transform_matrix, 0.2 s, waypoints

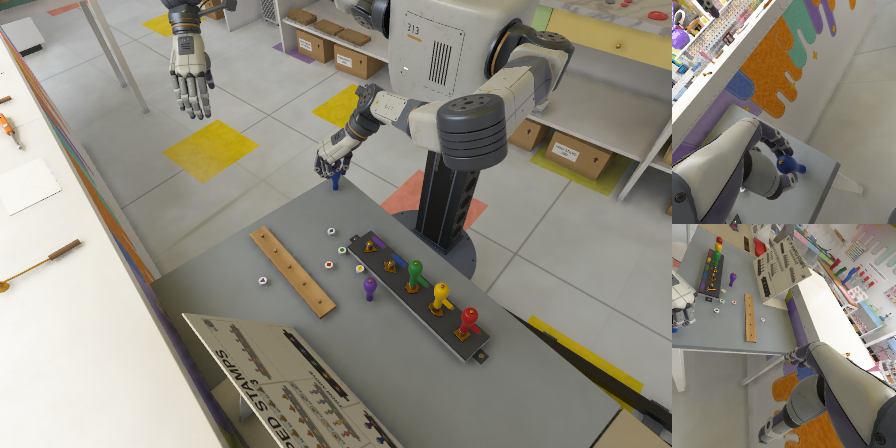R 540 -319 1113, 0 0 -100, 65 76 0, 96, tips 15 -12 123, 21 106 124, 4 106 125, -13 107 122, -28 104 102. L 378 -74 922, 0 0 -100, -80 59 0, 22, tips 15 -26 124, 24 -62 126, 7 -64 125, -10 -40 66, -22 -39 59. Base. Camera 885 500 1638, -42 -48 -77, -71 70 -5
right matrix: -0.764 0.645 0.000 0.540 0.645 0.764 0.000 -0.319 0.000 0.000 -1.000 1.113; gripper: 0.096; thumb: 0.015 -0.012 0.123; index: 0.021 0.106 0.124; middle: 0.004 0.106 0.125; ring: -0.013 0.107 0.122; little: -0.028 0.104 0.102
left matrix: -0.594 -0.805 0.000 0.378 -0.805 0.594 -0.001 -0.074 0.001 0.000 -1.000 0.922; gripper: 0.022; thumb: 0.015 -0.026 0.124; index: 0.024 -0.062 0.126; middle: 0.007 -0.064 0.125; ring: -0.010 -0.040 0.066; little: -0.022 -0.039 0.059
base: 0.000 0.000 0.000

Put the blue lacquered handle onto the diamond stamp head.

left matrix: -0.594 -0.805 0.000 0.378 -0.805 0.594 0.000 -0.074 0.001 0.000 -1.000 0.922; gripper: 0.005; thumb: 0.017 -0.043 0.120; index: 0.023 -0.055 0.124; middle: 0.006 -0.058 0.123; ring: -0.010 -0.040 0.063; little: -0.021 -0.039 0.056
